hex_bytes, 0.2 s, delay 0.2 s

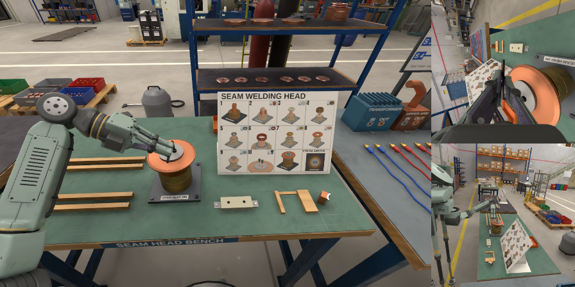R -137 336 374, 87 50 3, -50 87 -3, 6. Base. Head -4 40. Camera 538, 0 64 77, 100 0 0

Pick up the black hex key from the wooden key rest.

7FF80E808800800800FF9800800800800800
